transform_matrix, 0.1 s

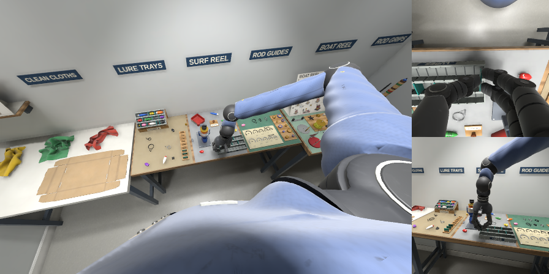R 557 -245 82, 13 3 -99, 13 99 5, 0, tips 0 -10 176, 15 11 177, -15 10 178. Head -15 56. Camera 124 -27 937, 54 -14 -83, -26 -97 0
matrix: -0.982 0.133 0.131 0.557 0.138 0.990 0.030 -0.245 -0.126 0.047 -0.991 0.082; gripper: 0.000; thumb: 0.000 -0.010 0.176; index: 0.015 0.011 0.177; middle: -0.015 0.010 0.178
head: -0.263 0.979

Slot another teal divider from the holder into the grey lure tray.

matrix: -0.988 0.054 0.142 0.562 0.059 0.998 0.029 -0.256 -0.140 0.037 -0.989 0.069; thumb: 0.000 -0.002 0.172; index: 0.015 0.004 0.175; middle: -0.015 0.003 0.175
head: -0.261 0.979
